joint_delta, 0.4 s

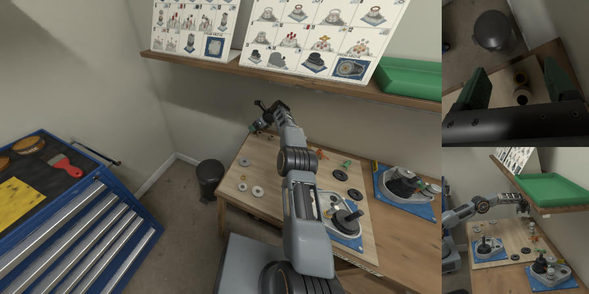R joints -8 66 33 32 63 115, 741 185 869, 26 52 -81, 89 -46 0, 75. Torso joints 379. Base. Camera 17 189 1408, 67 19 -72, 28 -96 0

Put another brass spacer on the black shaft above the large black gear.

R500522510509473480469 B500500500
